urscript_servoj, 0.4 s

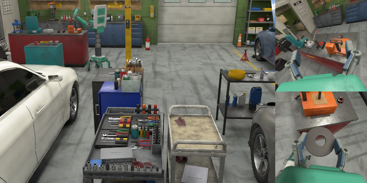R joints 88 55 120 134 66 94 65, 476 -242 675, 70 10 -71, 14 -99 0, 76. L joints 146 45 80 99 -92 -52 -148, 549 196 1015, 89 -38 -26, -44 -88 -19, 116. Torso joints 345. Base. Camera -5257 5660 1643, 55 -77 -33, -81 -58 0
servoj([1.5329, 0.9553, 2.0867, 2.3439, 1.1541, 1.6396, 1.1360]) # right
rq_move(87) # right
servoj([2.5499, 0.7922, 1.3913, 1.7280, -1.5998, -0.8990, -2.5752]) # left
rq_move(0) # left
set_torso([0.345])
set_base([0.000, 0.000, 0.0000])

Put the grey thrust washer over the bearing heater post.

servoj([1.5383, 0.9452, 2.0847, 2.3431, 1.1531, 1.6470, 1.1411]) # right
rq_move(107) # right
servoj([2.5491, 0.8011, 1.3917, 1.7305, -1.5969, -0.8983, -2.5803]) # left
set_base([0.073, -0.093, 0.0758])
